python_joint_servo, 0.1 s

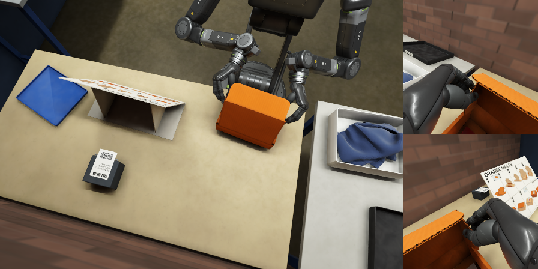R joints 41 28 -60 123 -22 -99 126, 511 -115 985, 77 28 -57, 49 -84 24, 0, tips 17 38 124, 22 55 127, 4 49 125, -12 45 120, -27 49 109. L joints 29 23 -43 122 -23 -84 110, 526 116 987, 74 -37 -57, -58 -78 -24, 0, tips 18 -42 124, 20 -62 127, 4 -53 125, -12 -50 121, -27 -50 109. Torso joints 305. Base. Camera 938 -56 1818, -30 -11 -95, -30 95 -2
right.servo_j([0.718, 0.489, -1.048, 2.143, -0.380, -1.721, 2.192])
right.gripper.move(0.000)
right.move_thumb(0.017, 0.038, 0.124)
right.move_index(0.022, 0.055, 0.127)
right.move_middle(0.004, 0.049, 0.125)
right.move_ring(-0.012, 0.045, 0.120)
right.move_little(-0.027, 0.049, 0.109)
left.servo_j([0.500, 0.396, -0.750, 2.135, -0.409, -1.459, 1.914])
left.gripper.move(0.000)
left.move_thumb(0.018, -0.042, 0.124)
left.move_index(0.020, -0.062, 0.127)
left.move_middle(0.004, -0.053, 0.125)
left.move_ring(-0.012, -0.050, 0.121)
left.move_little(-0.027, -0.050, 0.109)
torso.move(0.305)
base.move(0.000, 0.000, 0.000)

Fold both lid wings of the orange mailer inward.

right.servo_j([0.648, 0.512, -1.156, 2.123, -0.623, -1.638, 2.320])
right.move_thumb(0.015, 0.052, 0.119)
right.move_index(0.020, 0.039, 0.122)
right.move_middle(0.003, 0.049, 0.125)
right.move_ring(-0.012, 0.047, 0.121)
left.servo_j([0.384, 0.433, -0.809, 2.124, -0.644, -1.282, 2.084])
left.move_thumb(0.014, -0.054, 0.120)
left.move_index(0.020, -0.048, 0.123)
left.move_middle(0.005, -0.048, 0.123)
